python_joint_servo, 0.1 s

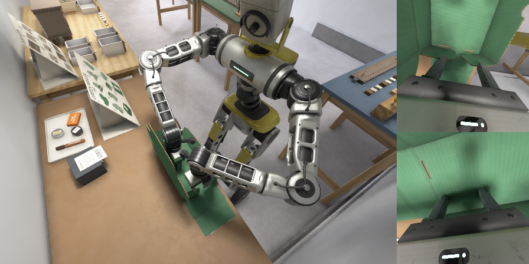R joints 88 11 -121 88 -92 58 -95, 414 -25 15, 1 0 -100, 11 99 0, 71. L joints 66 40 -79 103 -103 94 -35, 400 158 90, -12 1 -99, -99 11 12, 72. Torso joints 422. Base. Camera 622 378 806, -40 -47 -79, -79 62 3
right.servo_j([1.532, 0.186, -2.115, 1.535, -1.598, 1.018, -1.664])
right.gripper.move(0.071)
left.servo_j([1.157, 0.700, -1.371, 1.798, -1.789, 1.636, -0.616])
left.gripper.move(0.072)
torso.move(0.422)
base.move(0.000, 0.000, 0.000)

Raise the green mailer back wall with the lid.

right.servo_j([1.511, 0.185, -2.126, 1.520, -1.604, 1.004, -1.681])
left.servo_j([1.140, 0.694, -1.386, 1.780, -1.850, 1.582, -0.627])
left.gripper.move(0.056)
torso.move(0.420)
